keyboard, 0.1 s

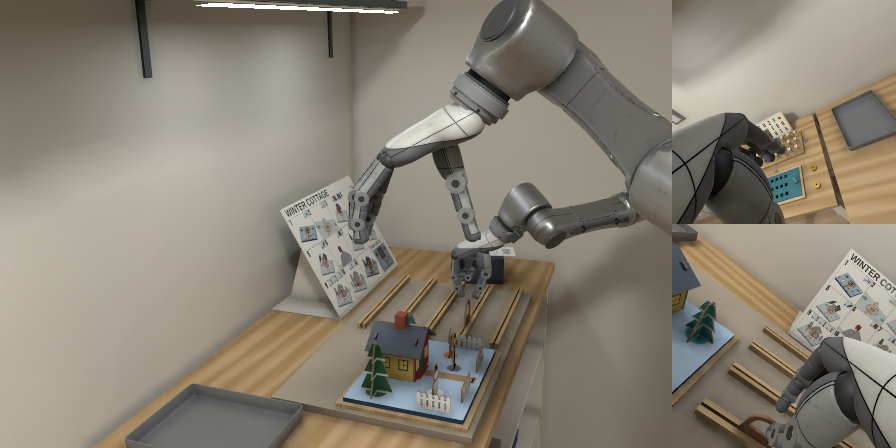R 274 558 1401, -3 100 1, -92 -3 40, 5, tips 16 35 134, 17 66 136, 7 47 80, -11 44 71. L 86 216 741, 0 100 0, 99 0 -13, 104, tips 9 10 133, 25 -112 135, 6 -113 135, -11 -113 131. Base. Camera 1465, -1 27 96, 100 3 0

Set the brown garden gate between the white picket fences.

R> f2 w1 x1
